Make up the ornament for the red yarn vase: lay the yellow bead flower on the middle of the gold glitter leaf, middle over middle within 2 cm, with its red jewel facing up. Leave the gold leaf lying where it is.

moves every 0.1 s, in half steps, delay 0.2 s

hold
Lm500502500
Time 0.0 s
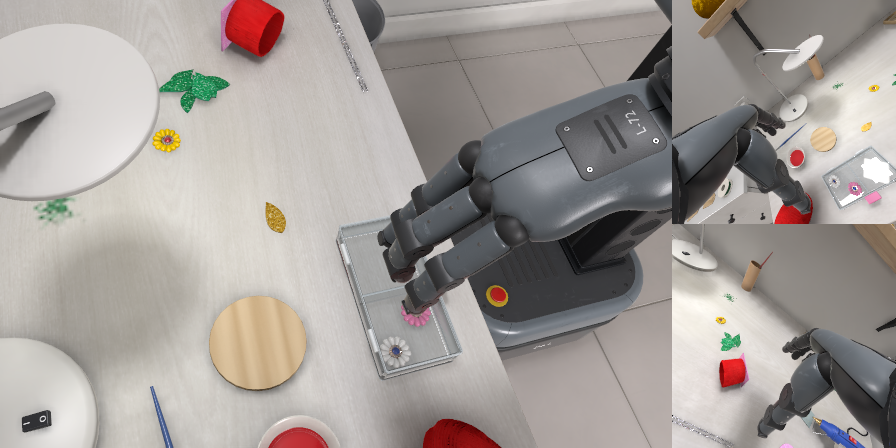C560 R494596424500600500404500471096t517487622i529606624m506607625r482607621e557586505 L532581297500600501596500528096t517513622i529394623m506393625r482393621e625587279

Lm500519499r501511502
Lm500544486r504542495
Li500501500m500556464r505564468
Lm500544457r504554450
Lm500521467r501527455
hold
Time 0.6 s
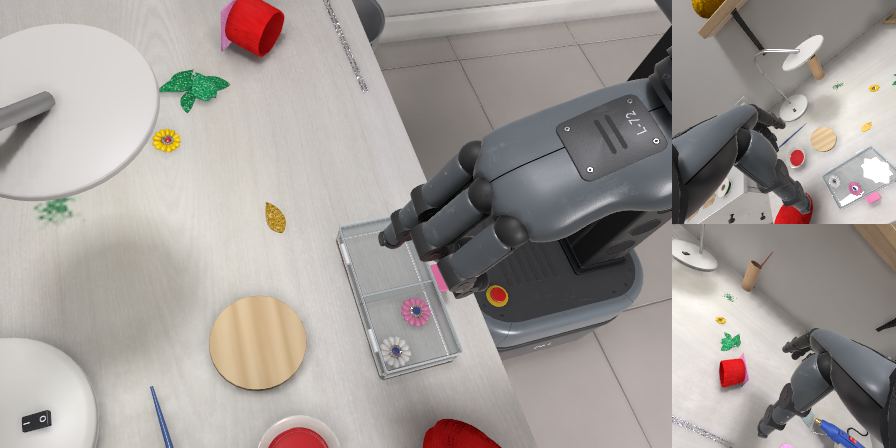C560 R494596424500600500404500471096t517487622i529606624m506607625r482607621e557586505 L532581297500600501596500528076t517513622i529395624m506445602r487447606e625587279

Lm500502493r500501492
Li500501501m500500495r500499495
L497508507500502500500t500494502i499511502r500499496
L491520520500504500500t500489502i499517500
L482536534500506500500t500488502i499514499
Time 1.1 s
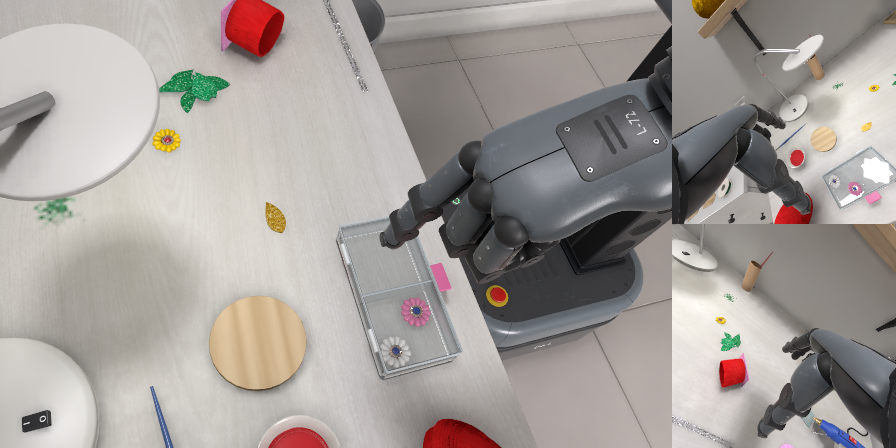C560 R494596424500600500404500471096t517487622i529606624m506607625r482607621e557586505 L532581297500600501596500528070t517513622i529395624m506457576r487461570e625587279

L476548548500508500500t500489500i499510493
L469558558500508500500t500490495i500510487
L462564564500508500500t500491491i500509486
L458564567500510500500t500489485i500503493
L454564567501512503500t500492491i500499500
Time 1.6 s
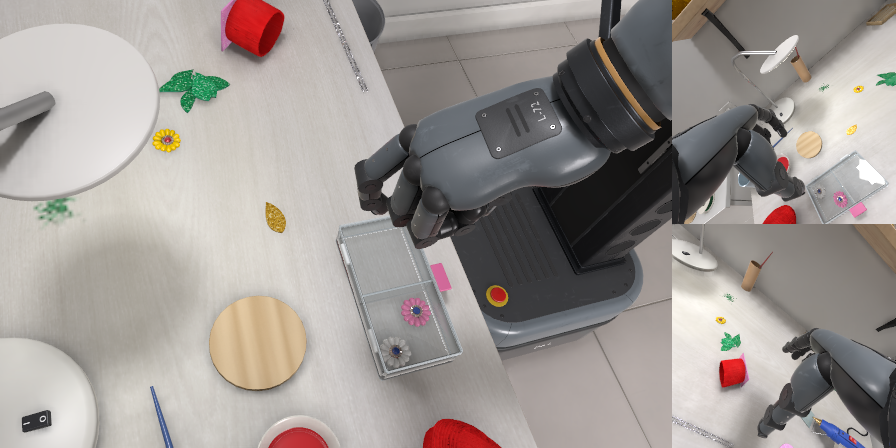C560 R494596424500600500404500471096t517487622i529606624m506607625r482607621e557586505 L526594309501600501598499522041t517495622i527419616m506456575r487460567e621592281

L452562566501512503500t500492500i499507498m500500499r500500498
L450560565500510500500t500500499i500502498m500500501r500499500
L446558565500510500500t500497498i500504499m500500499r500500499
L442558564499512502500t501487492i500509496m500500498r500500498
L439556560499512502500t500500496i500498499m500500501r500500501
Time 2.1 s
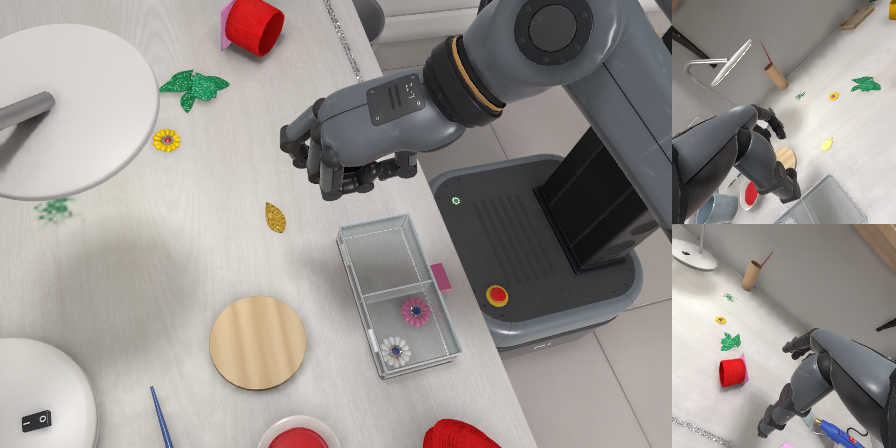C560 R494596424500600500404500471096t517487622i529606624m506607625r482607621e557586505 L513611326501600500599499512028t517485613i527425609m506456575r487460566e610599288

L437554559501510503500m500500501r500500501
L434554558501510503500
L432552557499510502500
L429550553499510502500t500502500
L424550551502508501500
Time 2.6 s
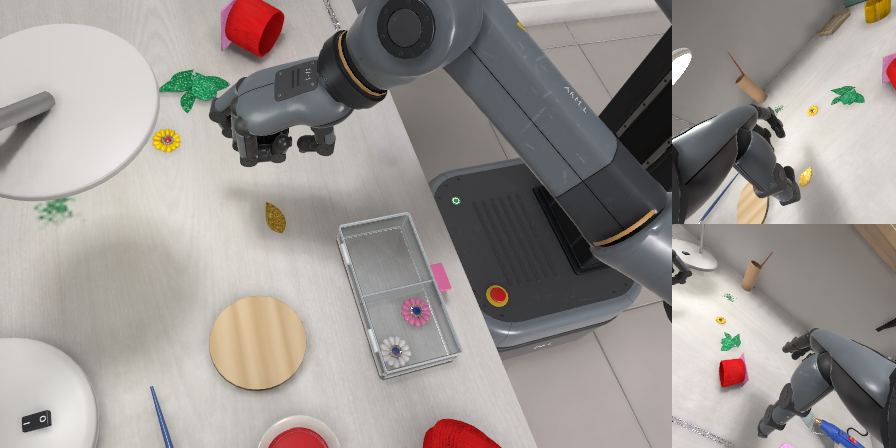C560 R494596424500600500404500471096t517487622i529606624m506607625r482607621e557586505 L495626343501600500600499502028t517484608i527423609m506456575r487460567e596604299

L425546543502506501500
L430540536501506503500
L438534529501506503500
L446528521
L457520513
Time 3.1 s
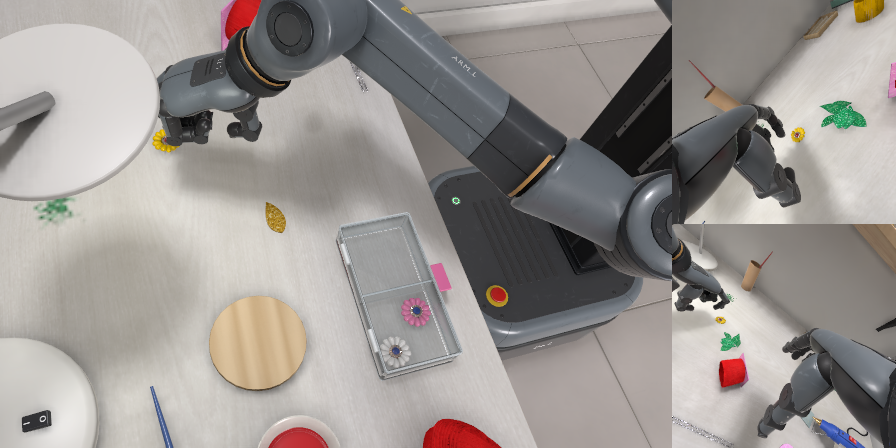C560 R494596424500600500404500471096t517487622i529606624m506607625r482607621e557586505 L476639355501600500600499495029t517485608i527422609m506456575r487460567e583604315

L466514506
L479508502
hold
L500500500499500502500
L501500498
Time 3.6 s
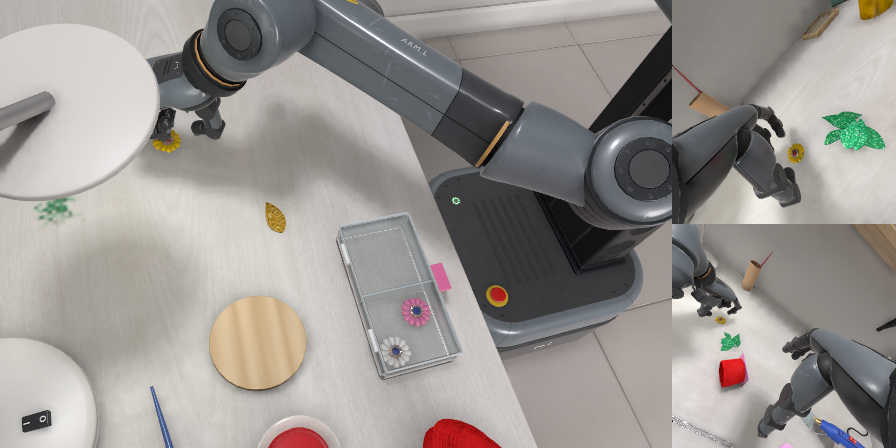C560 R494596424500600500404500471096t517487622i529606624m506607625r482607621e557586505 L467643358501600500600499494029t517485608i527422609m506456575r487460567e576601325

hold
hold
L500500500
L497504501
L494506504500498500500
L493508506
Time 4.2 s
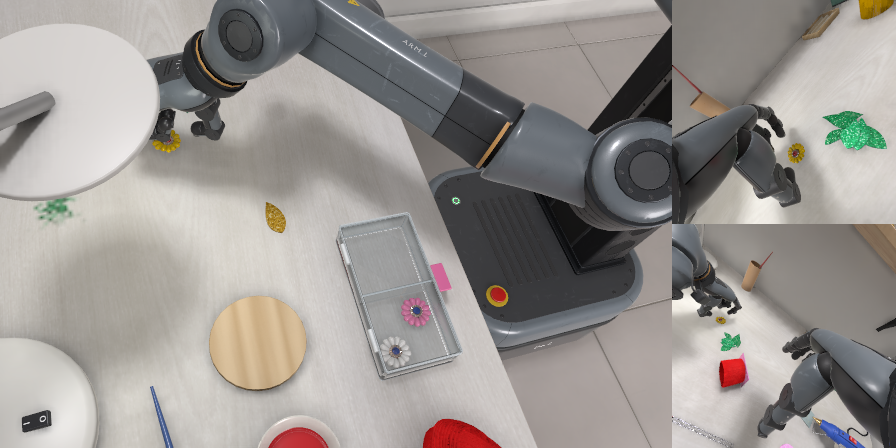C560 R494596424500600500404500471096t517487622i529606624m506607625r482607621e557586505 L467643358500600500600500494029t517485608i527422609m506456575r487460567e576601325

L494508504
L495508502
L496508505
L497508503
L497508503
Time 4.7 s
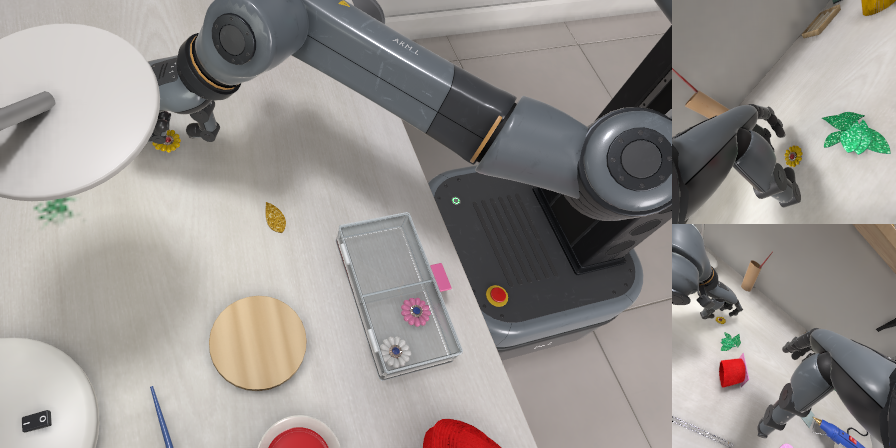C560 R494596424500600500404500471096t517487622i529606624m506607625r482607621e557586505 L465646359500600500600500494029t517485608i527422609m506456575r487460567e575601328

L497510503
L497510501
L497510501
L498510499
L499510497
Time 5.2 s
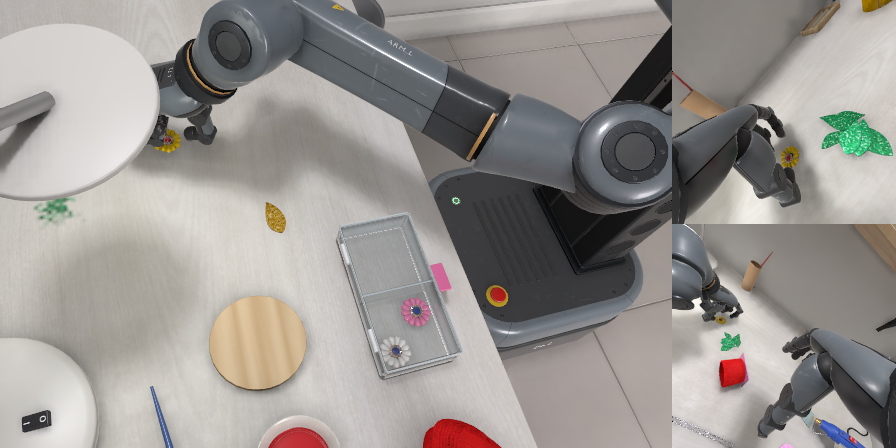C560 R494596424500600500404500471096t517487622i529606624m506607625r482607621e557586505 L464648360500600500600500494029t517485608i527422609m506456575r487460567e575601330

L500512496
L500510496
L500510496
L500510496
L500510496
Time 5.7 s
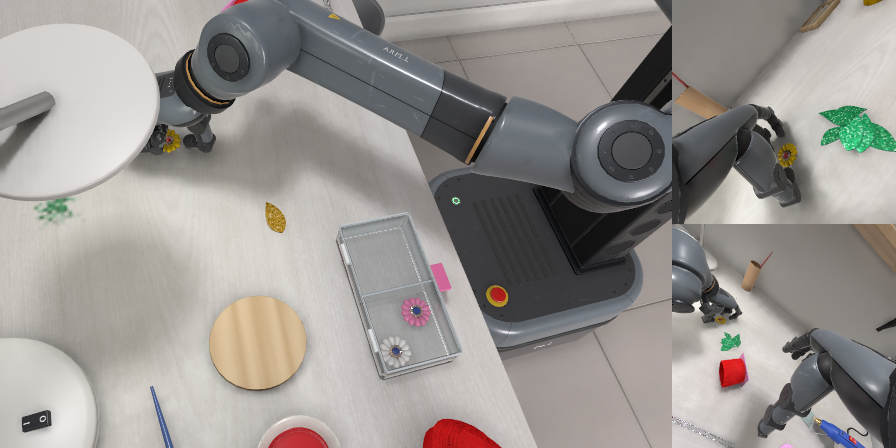C560 R494596424500600500404500471096t517487622i529606624m506607625r482607621e557586505 L464651359500600500600500494029t517485608i527422609m506456575r487460567e575602330

L500510496
L500500500
hold
hold
hold
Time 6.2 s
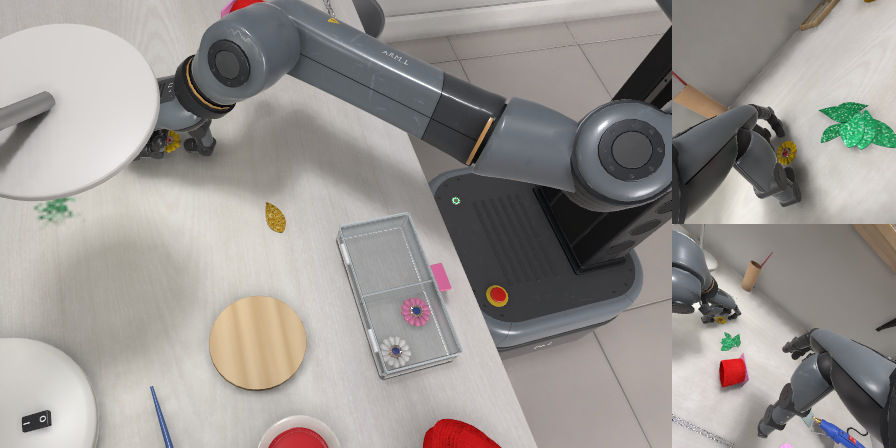C560 R494596424500600500404500471096t517487622i529606624m506607625r482607621e557586505 L464652358500600500600500495029t518485608i527422609m506456575r487460567e575602331

hold
hold
Lt500495500i500505501
hold
Li500505500
Lt500497500i500505500
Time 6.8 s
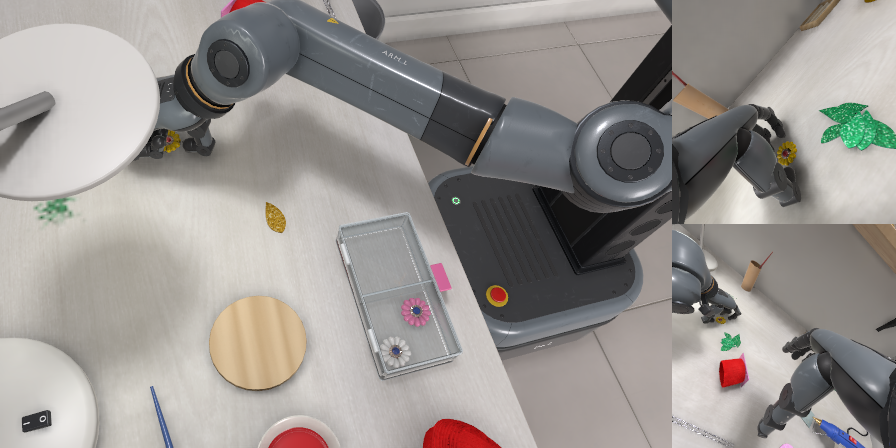C560 R494596424500600500404500471096t517487622i529606624m506607625r482607621e557586505 L464652358500600500600500495027t518484608i527424609m506456575r487460567e575602331

Lt500497500i500505500
Li500505500
Lt500497500i500505500
Lt500497500i500505500
Lt499500500i500501500
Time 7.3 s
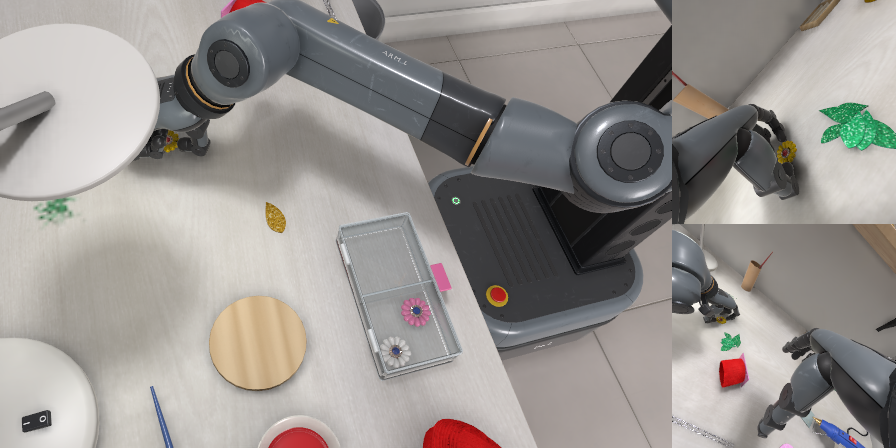C560 R494596424500600500404500471096t517487622i529606624m506607625r482607621e557586505 L464652358500600500600500495018t518478608i526432609m506456575r487460567e575602331

Lt500500499i500502499m500500499r500500499
Lt500498499i500503498m500500497r500500497
hold
L500496500t501496499i500504499m500500497r500500497
L500490500m500500497r500500497
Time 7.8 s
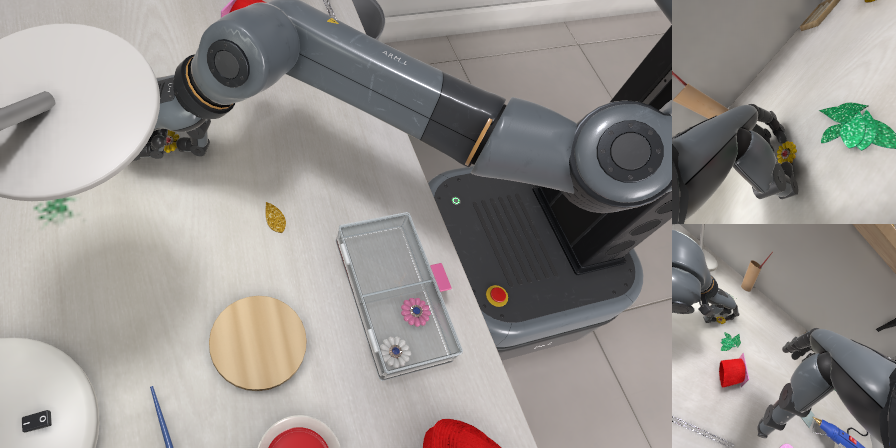C560 R494596424500600500404500471096t517487622i529606624m506607625r482607621e557586505 L464652358500600500600500495016t517477608i526434609m506456573r487460565e575602331

L500484500i500504499m500500497r500500497
L500476500m500500497r500500497
L500470500m500500497r500500497
L500468500
L501472498m500500497r500499498
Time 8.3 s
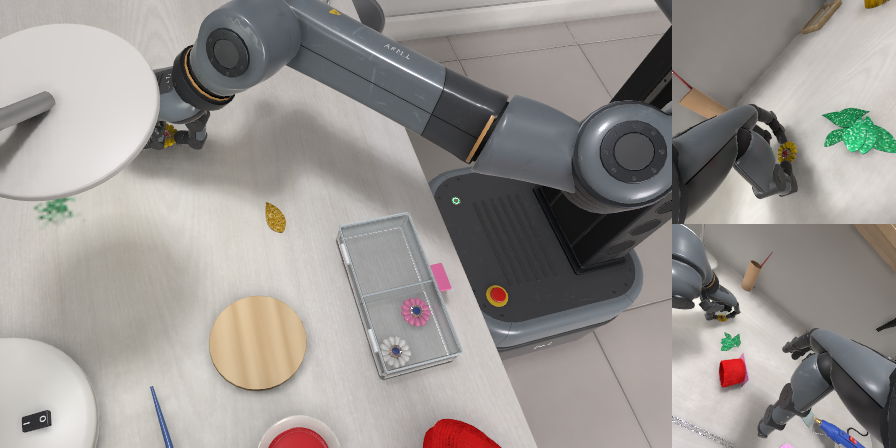C560 R494596424500600500404500471096t517487622i529606624m506607625r482607621e557586505 L464648358500600500600500495014t517476608i526434609m506456569r487460560e575601330

hold
L502496501
hold
hold
L513492491
L529482480
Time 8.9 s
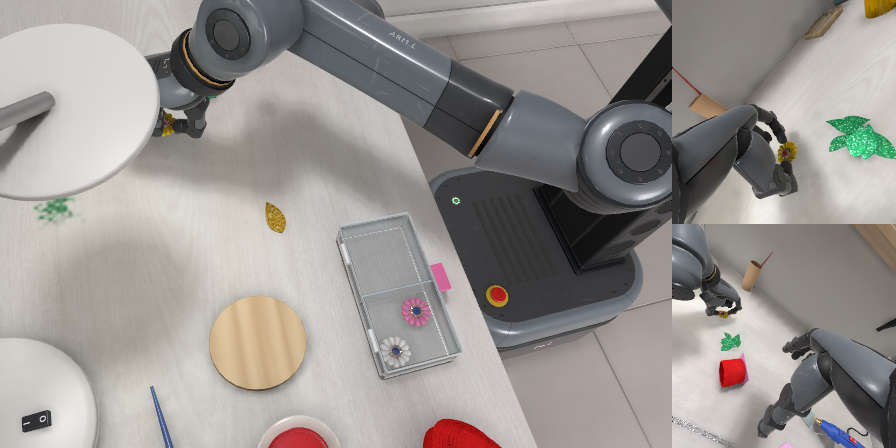C560 R494596424500600500404500471096t517487622i529606624m506607625r482607621e557586505 L464644358500600500600500494014t517476608i526434609m506456565r487459558e574600329

L549476465
L565476455
L578484446
L584492442501502498500
L581504443e570516429
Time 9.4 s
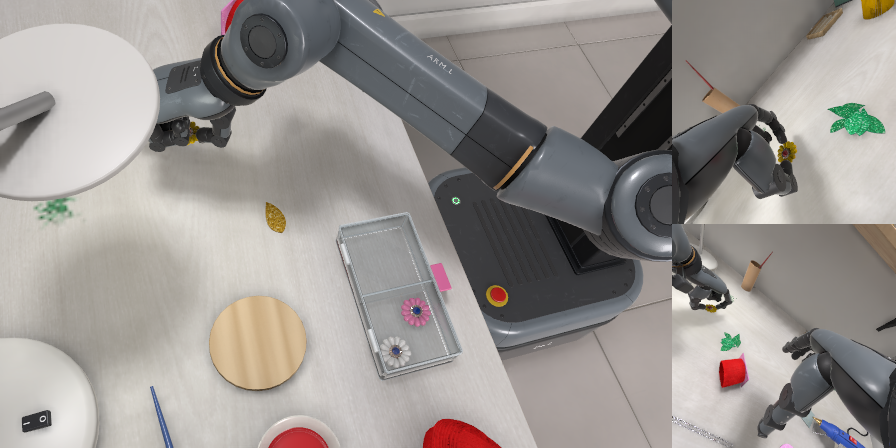C560 R494596424500600500404500471096t517487622i529606624m506607625r482607621e557586505 L474639352499600500600501495014t517476608i526434609m506456565r487459558e581604317

L576512445
L565520455
L551526466
L535526477
L523522484
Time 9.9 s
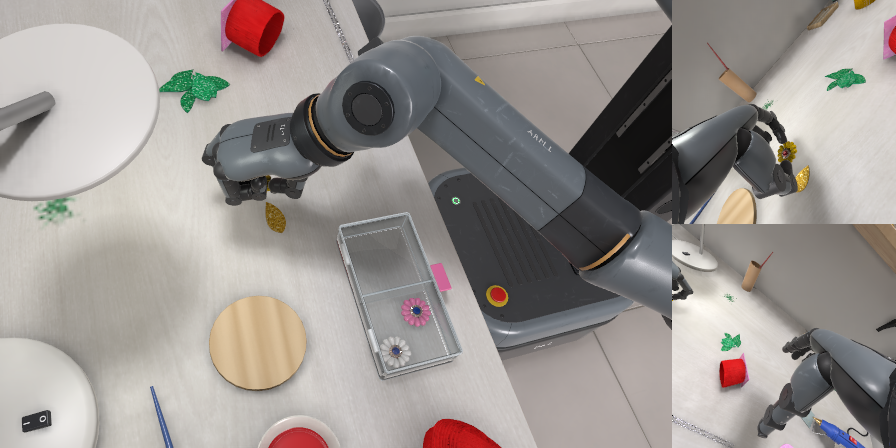C560 R494596424500600500404500471096t517487622i529606624m506607625r482607621e557586505 L493640338499600500600501494014t517476608i526434609m506456565r487459558e600609299

L510512492
hold
hold
L499500502
L497504503
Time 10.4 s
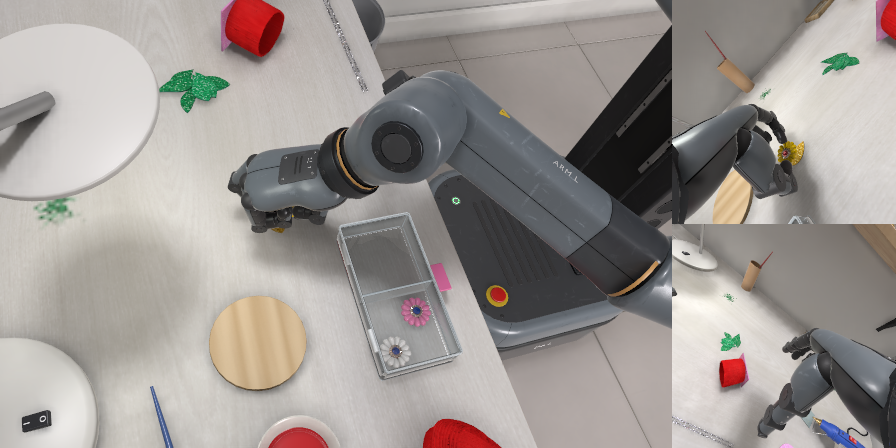C560 R494596424500600500404500471096t517487622i529606624m506607625r482607621e557586505 L500645333500600500600500494014t517476608i526434609m506456565r487459558e606611296

L495506502
L495508502
L494508504
L494508504
L497508503
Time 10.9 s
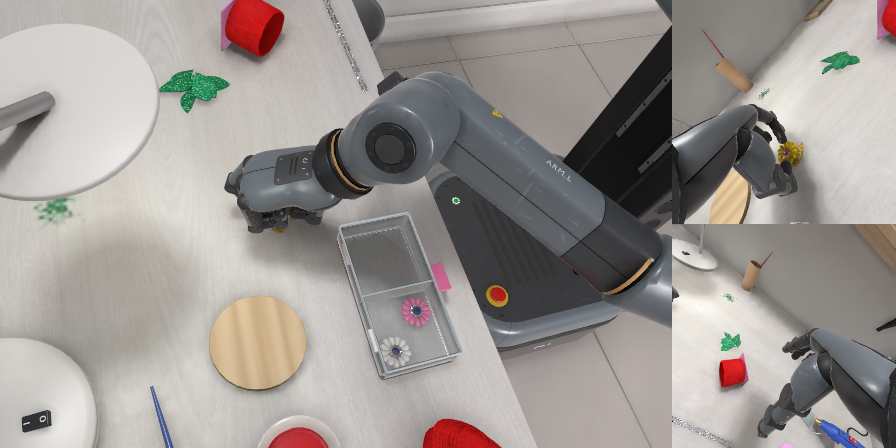C560 R494596424500600500404500471096t517487622i529606624m506607625r482607621e557586505 L499646334500600500600500494014t517476608i526434609m506456565r487459558e605612297

L497510501
L497510501
L497510501
L500510500
L500512500
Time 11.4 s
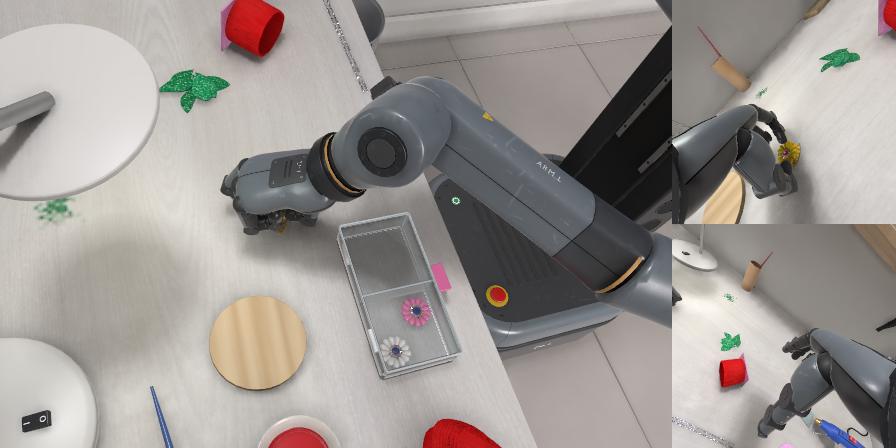C560 R494596424500600500404500471096t517487622i529606624m506607625r482607621e557586505 L498649335500600500600500494014t517476608i526434609m506456565r487459558e605612298

L500512500
L502510501
L502510501
L500500500
hold
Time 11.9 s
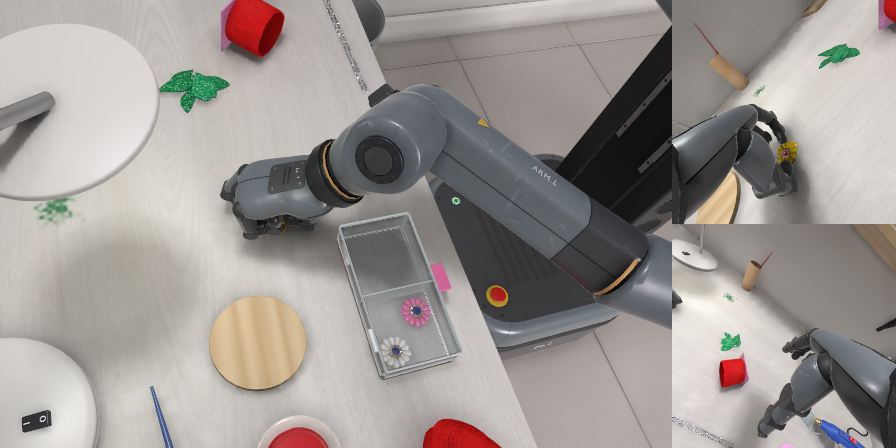C560 R494596424500600500404500471096t517487622i529606624m506607625r482607621e557586505 L498651335500600500600500494014t517476608i526434609m506456565r487459558e605613299

hold
hold
hold
hold
Li500504499r500499500
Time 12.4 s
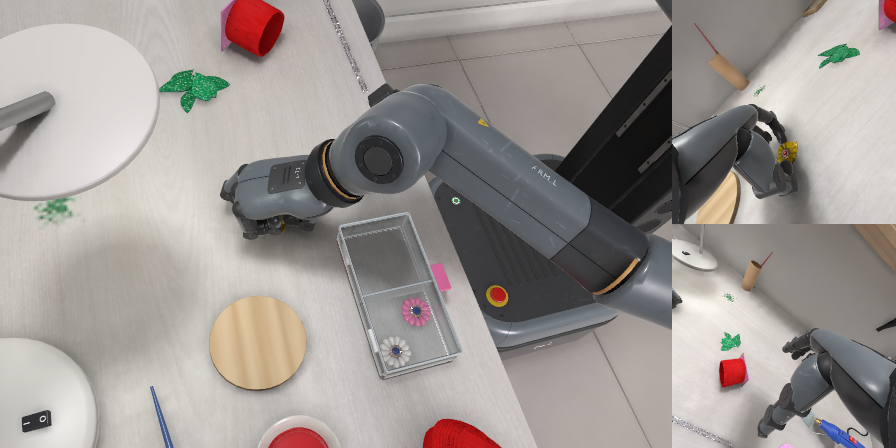C560 R494596424500600500404500471096t517487622i529606624m506607625r482607621e557586505 L498651335500600500600500494014t517476608i526434609m506456565r487459558e605613299

L502500501t500499500i500501500r500499500
Lt500501500i500499500r500501500
Lt500502500i500498500r500501500
Lt500503500i500497500
Lt500503500i500497500
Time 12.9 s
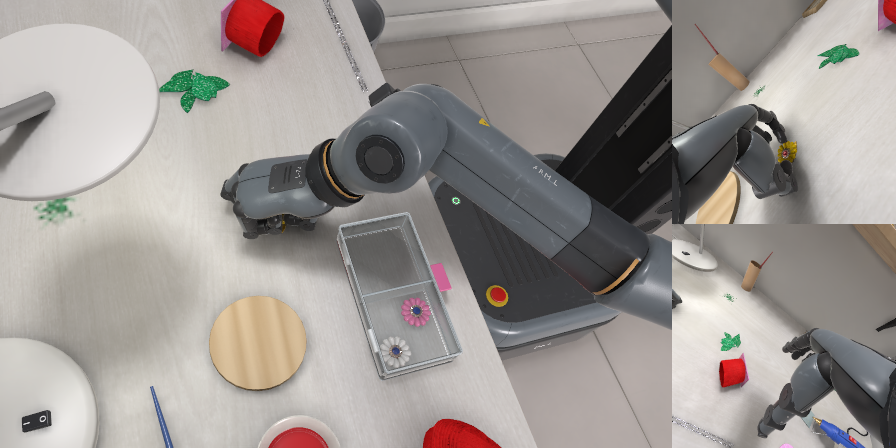C560 R494596424500600500404500471096t517487622i529606624m506607625r482607621e557586505 L498651335500600500600500494015t517476608i526433609m506456565r487459558e605613299

Lt500507500i501493500m500500503r500500503
Li501493500m500500506r500501505
Lt500504500m500500506r500501506
Lm500500506r500500505
L500496500t500502500i500498499m500500504r500500504
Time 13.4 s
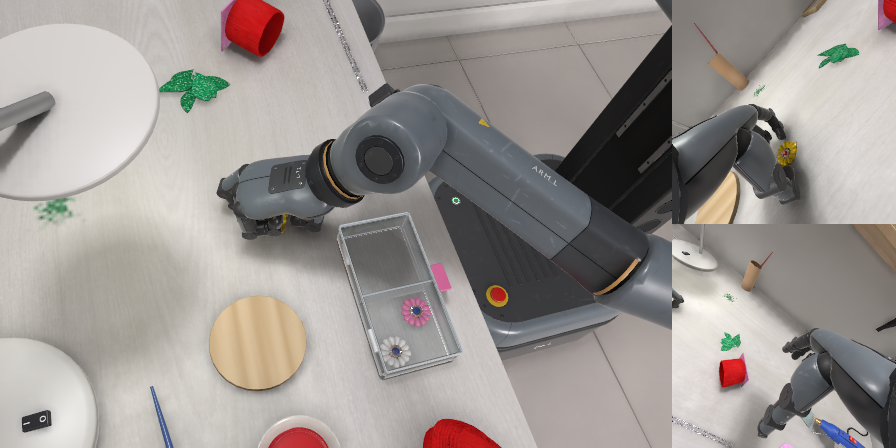C560 R494596424500600500404500471096t517487622i529606624m506607625r482607621e557586505 L498651335500600500600500494026t517483608i527425609m506456569r487460562e605613299

L500488500m500500503
L500478500i500498500
L501468498
L503456499t500504504i500496505
L508444497t500506507i500494508
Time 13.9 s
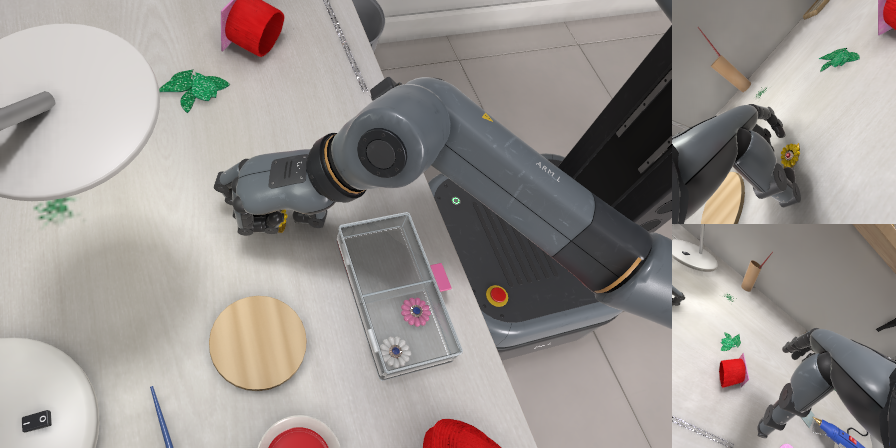C560 R494596424500600500404500471096t517487622i529606624m506607625r482607621e557586505 L498649335500600500600500494029t517485608i527422609m506456574r487460566e605613298

L515434496t500504504i500497504
L522432495t500506508i500494508
L528434493t500502504i500497504
L532442493t500506508i501493509
L532454493t500508506i500495505
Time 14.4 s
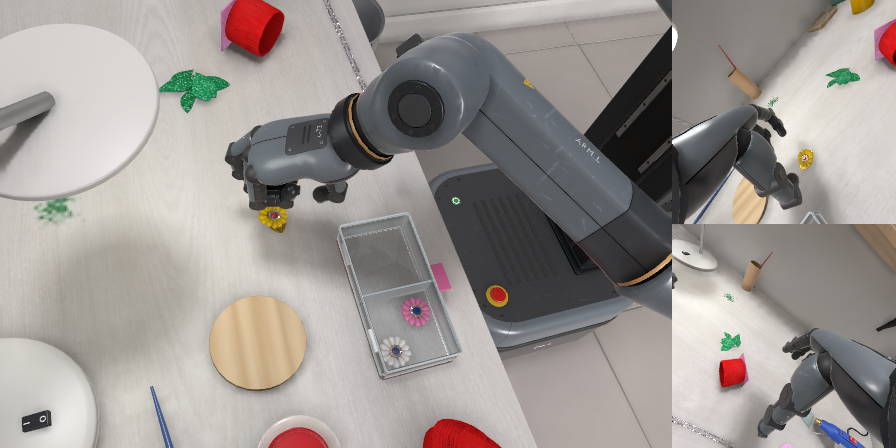C560 R494596424500600500404500471096t517487622i529606624m506607625r482607621e557586505 L501632334500600500600500494040t517492616i527414618m506456574r487460566e605608295

L527470495t500507505i500494504
L518482495
hold
Lt500501500
hold
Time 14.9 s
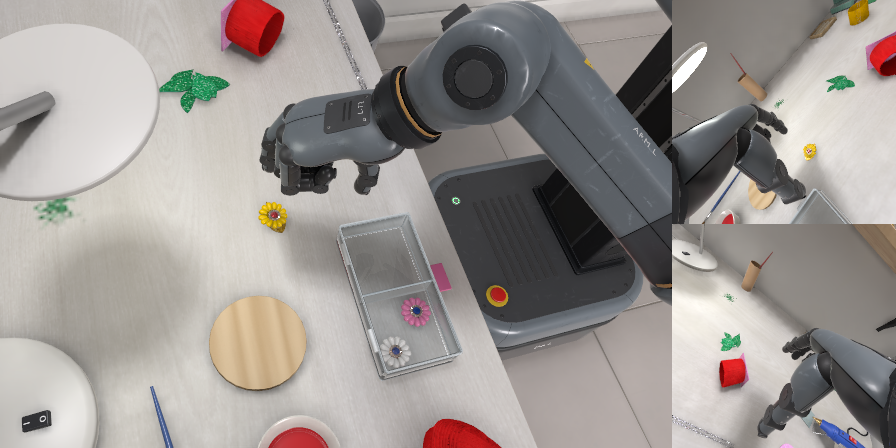C560 R494596424500600500404500471096t517487622i529606624m506607625r482607621e557586505 L508623332500600500600500494052t517500623i528407625m506456574r487460566e608605291

hold
hold
hold
hold
hold
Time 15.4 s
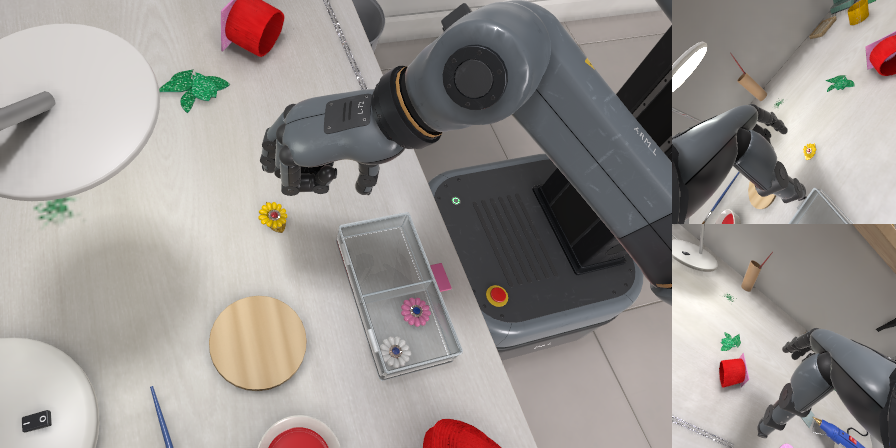C560 R494596424500600500404500471096t517487622i529606624m506607625r482607621e557586505 L508622332500600500600500494053t517501624i528406625m506456574r487460566e608605291

hold
hold
hold
hold
hold
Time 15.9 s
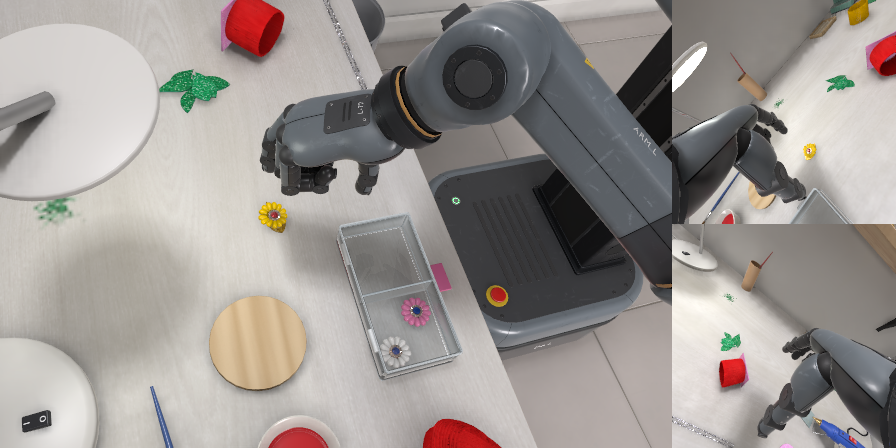C560 R494596424500600500404500471096t517487622i529606624m506607625r482607621e557586505 L508622332500600500600500494053t517501623i528406625m506456574r487460566e608605291

done
